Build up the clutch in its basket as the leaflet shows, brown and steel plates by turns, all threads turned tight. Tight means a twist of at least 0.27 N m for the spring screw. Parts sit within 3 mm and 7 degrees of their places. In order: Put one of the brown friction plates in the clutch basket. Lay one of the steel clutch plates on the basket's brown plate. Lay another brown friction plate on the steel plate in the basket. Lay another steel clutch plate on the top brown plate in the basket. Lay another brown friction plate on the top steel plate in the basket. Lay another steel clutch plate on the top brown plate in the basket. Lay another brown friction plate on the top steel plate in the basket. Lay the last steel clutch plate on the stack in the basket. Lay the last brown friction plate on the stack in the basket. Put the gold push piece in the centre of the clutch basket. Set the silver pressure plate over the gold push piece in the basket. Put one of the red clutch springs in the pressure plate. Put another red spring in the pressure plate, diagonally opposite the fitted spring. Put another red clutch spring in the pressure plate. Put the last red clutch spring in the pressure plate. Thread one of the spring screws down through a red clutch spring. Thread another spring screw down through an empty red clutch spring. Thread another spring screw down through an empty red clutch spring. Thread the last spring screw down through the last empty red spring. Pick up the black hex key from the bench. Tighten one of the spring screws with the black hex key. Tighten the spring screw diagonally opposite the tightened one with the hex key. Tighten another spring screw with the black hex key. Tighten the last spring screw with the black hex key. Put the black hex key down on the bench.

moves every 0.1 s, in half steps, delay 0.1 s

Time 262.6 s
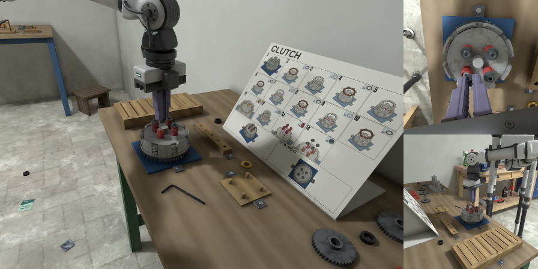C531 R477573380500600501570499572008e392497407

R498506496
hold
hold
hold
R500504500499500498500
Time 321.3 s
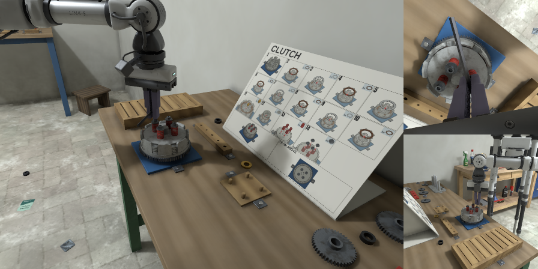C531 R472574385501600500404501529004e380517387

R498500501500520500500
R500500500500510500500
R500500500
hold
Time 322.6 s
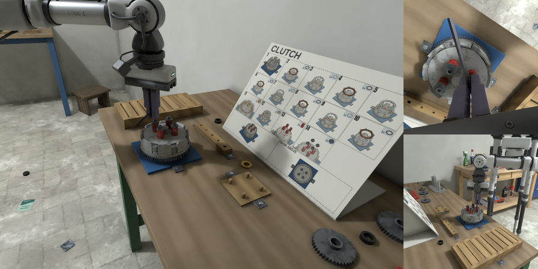C531 R472573385501600501404501527004e380518387

R500490500
R500492500500478500500e502490499
R500494500500442500500e504484498
R500494500500414500500
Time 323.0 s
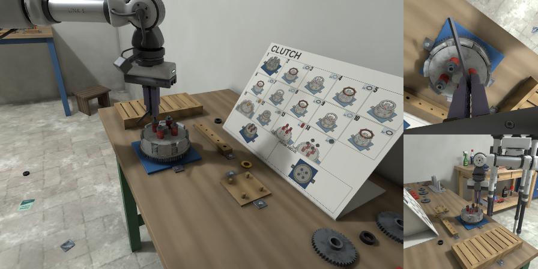C531 R472572385501600501401501516004e380516387

R500494500500402500500e501482497
R500496500500400500500
R500496500500400500500e501480497
R500496500500402500500
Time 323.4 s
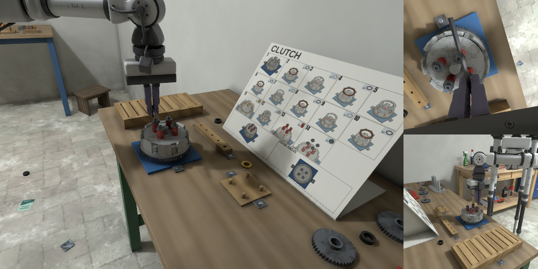C531 R472571385501600501413501452004e380513386

R500496500500402500500e503478496
R500496500498402501500
R500494500500400500500
R504496503499418498500e498484496
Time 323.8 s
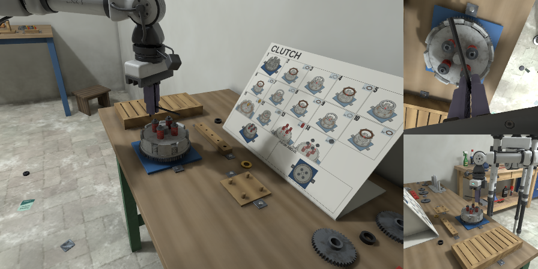C531 R472570385500600500462500407004e381509385

R506500504500448500500
R512500510500468500500
R517502512500470500500
R519502515500464500500
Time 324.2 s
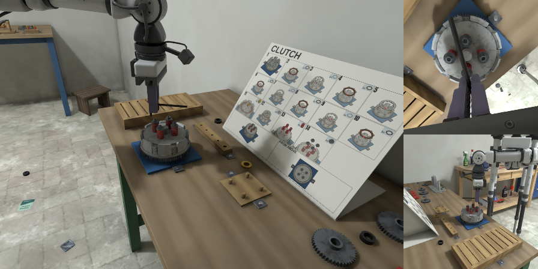C531 R474570386501600501498501400004e383507385

R519504515500464500500
R522502516500464500500
R522502516500464500500e521494501
R522502516500462500500e522492500
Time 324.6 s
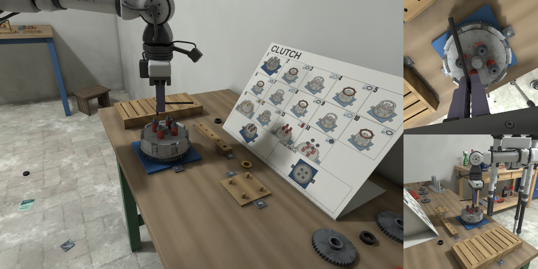C531 R478570390500600500523500403004e387507386

R522502516500464500500e521494501
R519502515500466500500e516498501
R516502514500470500500e516498501
R512504510502478499500
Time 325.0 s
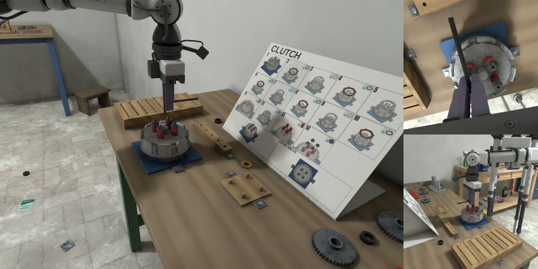C531 R482571392500600500546500411004e391507386

R507504505
R503504501500496500500
hold
hold
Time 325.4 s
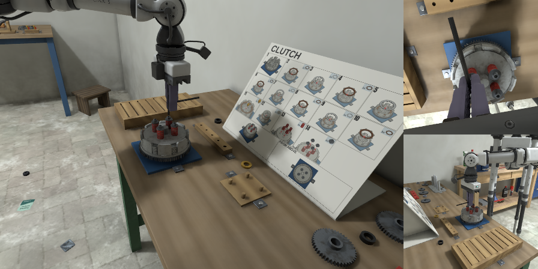C531 R483572394500600500553500415004e392507386

hold
R499500498
R499502498500502500500
R499504498
R499506498
R500508500
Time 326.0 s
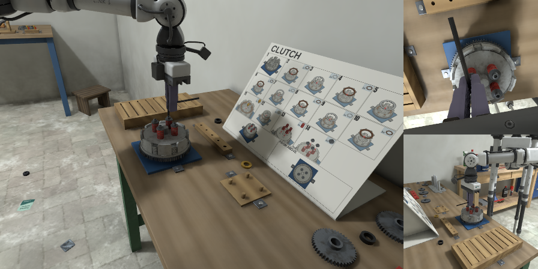C531 R483572393500600500553500415004e392507386

R500508500
R500506500
R499506498
hold
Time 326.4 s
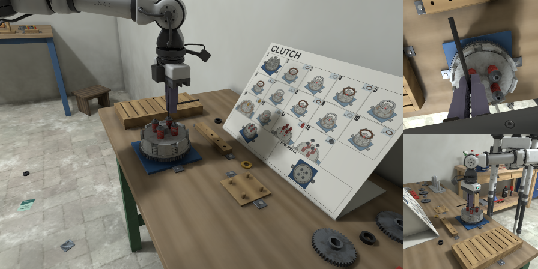C531 R483573393500600501553500415004e392508386

R500500500
hold
hold
hold
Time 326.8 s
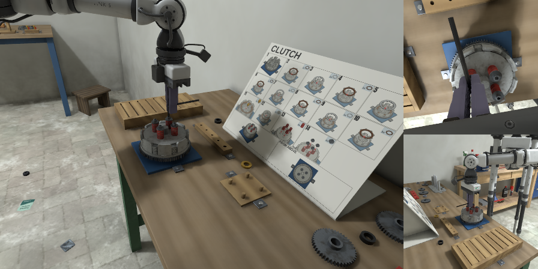C531 R483573393500600500553500415004e392508386

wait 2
R499502498
R499504498500502500500
R499504498500514500500
R501504497500528500500
R500502496500536500500
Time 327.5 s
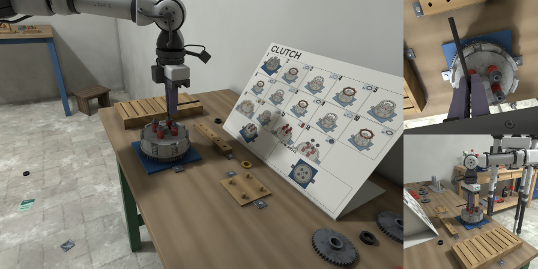C531 R483574393501600501545500411004e392509387

R500502496498538501500
R500502496498538501500e500502500
R500502496498538501500
R500502496500538500500
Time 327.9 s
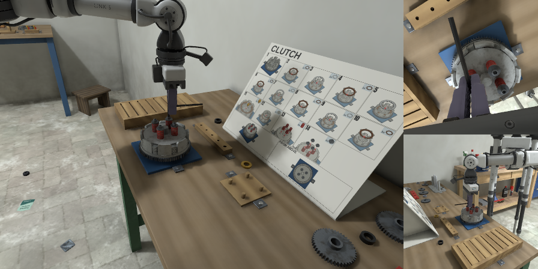C531 R483574393501600500520500402004e392510387

R500502496500538500500
R498502496500538500500
R498502496498538501500
R498502496498538501500e503502501
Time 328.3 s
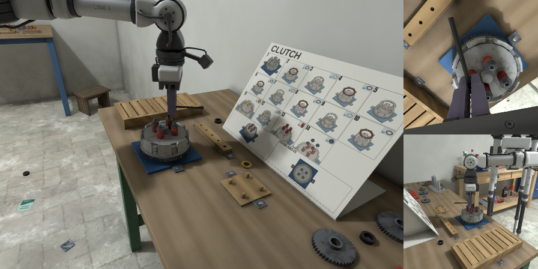C531 R483574392501600501494501400004e392511387

R498502496498538501500
R498502496500538500500
R498502496500538500500
R498502496500538500500
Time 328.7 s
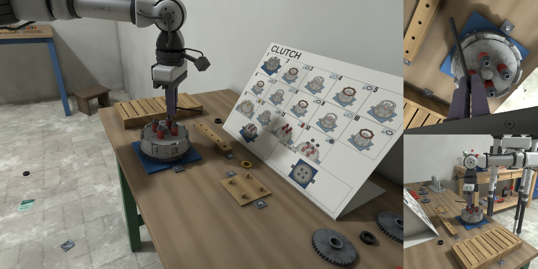C531 R483574391501600500468501405004e392512387

R498502496498534501500e500502500
R499502498498522501500
hold
R499502498500502500500
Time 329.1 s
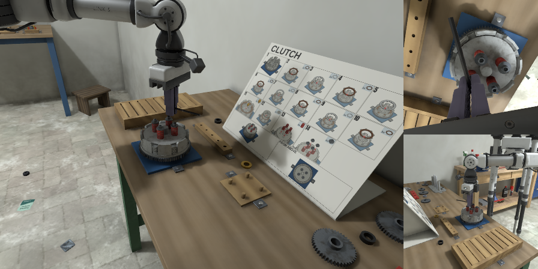C531 R483574391501600500453500412004e392512387

hold
hold
hold
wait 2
R499502498500522500500
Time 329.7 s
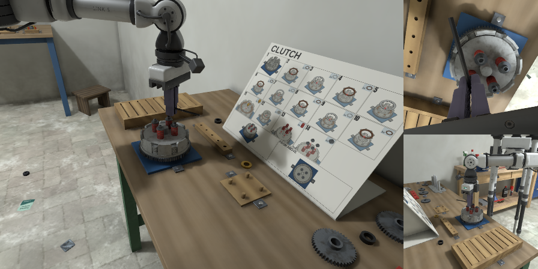C531 R483574391501600500453501412004e391512387

R498502496500544500500
R496502496500556500500e494506501
R496502496498558501500
R496502497498558501500
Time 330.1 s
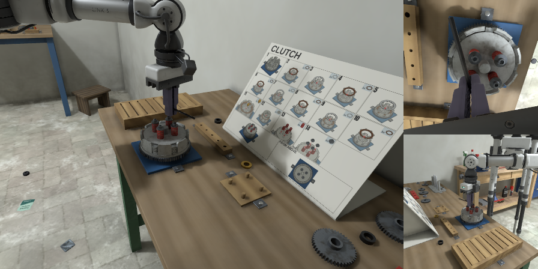C531 R483574390501600500426501432004e391514387

R496502497498558501500e498508501
R496502497499558498500
R495502498499558498500
R495502498500558500500e494508501
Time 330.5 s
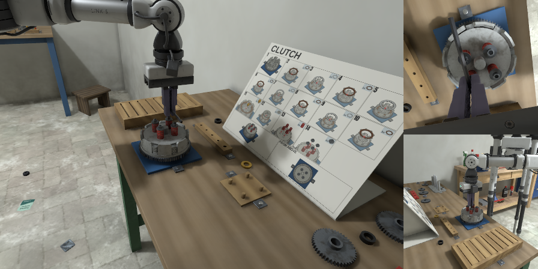C531 R482574390501600500406501466004e390515388

R495502498500558500500
R495502498500558500500e496502500
R496502500498558501500
R496502500498558501500
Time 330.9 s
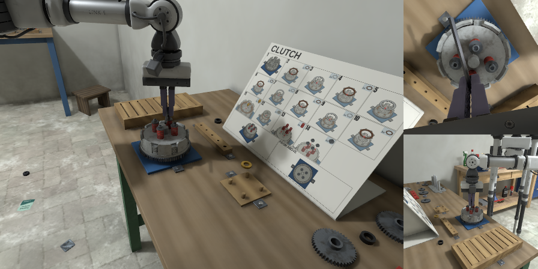C531 R481574390501600500400501506004e389516388

R496502500500558500500e496504500
R500500500500500500500
hold
hold
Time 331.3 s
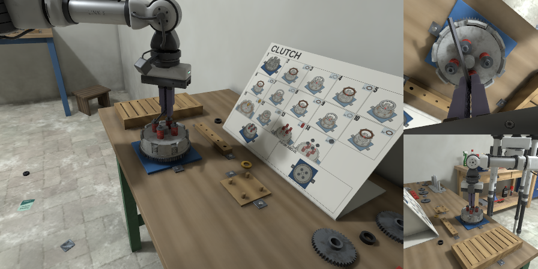C531 R481574390500600500401500516004e389517388

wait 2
R500500500500502500500
R500500500500510500500
R498500501500520500500
R498500501500526500500
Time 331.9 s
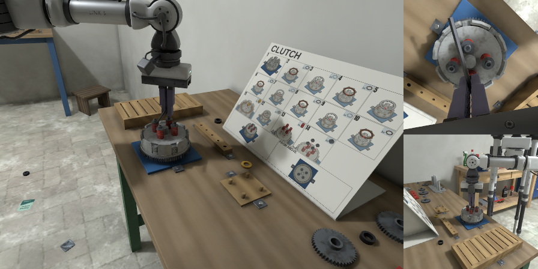C531 R481574390500600500402500520004e389517388

R498500501500526500500
R498500501500518500500
hold
hold
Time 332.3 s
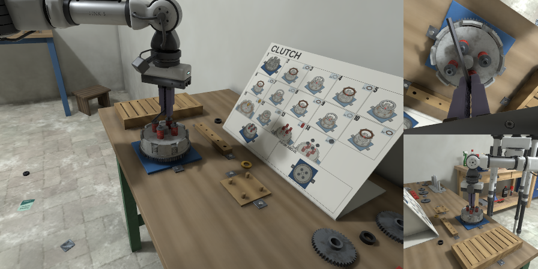C531 R480574390500600500406500533005e389518388

R502500499500488500500
R502500499500474500500
R502496499500478500500
R500492500
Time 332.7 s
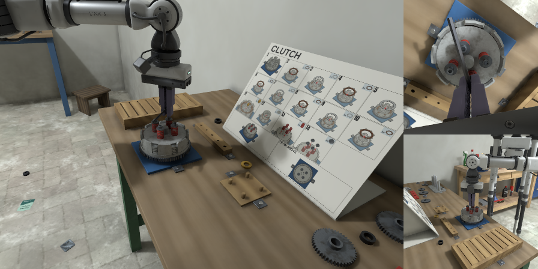C531 R481574390500600500403500523004e389518388

R500490500500498500500e502488499
R500490500500492500500e499484498
R500492500500456500500e499486498
R500494500500414500500e499488498
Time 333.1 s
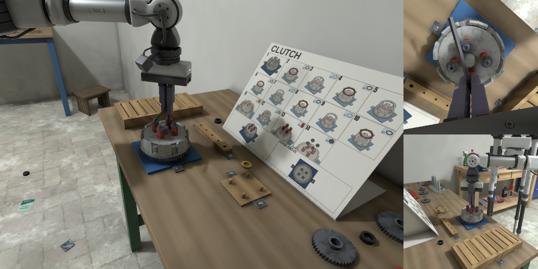C531 R481572390500600500401500517004e389515388

R500496500500390500500
R500496500501386502500e501482497
R500496500501386502500
R500494500501386502500e501482497
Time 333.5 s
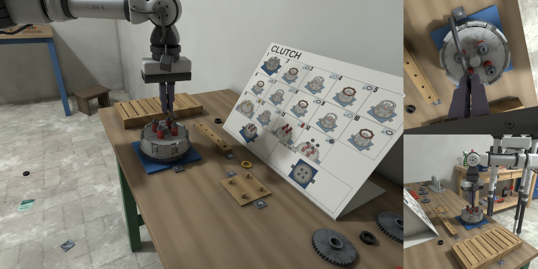C531 R481571390500600500416500446004e389512387

R500496500500384500500e503478496
R500496500500390500500
R500498496500422500500
R499500489498454501500
